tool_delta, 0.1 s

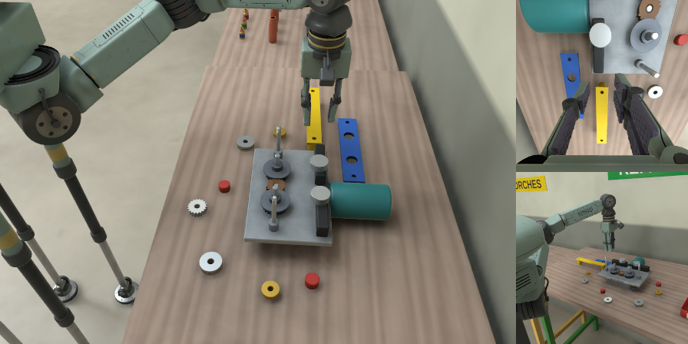R 115 504 666, 1 100 0, -100 1 7, 35. Base. Camera 670, -1 71 71, 100 1 0

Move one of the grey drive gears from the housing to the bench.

R533538485499501500500 B500500500
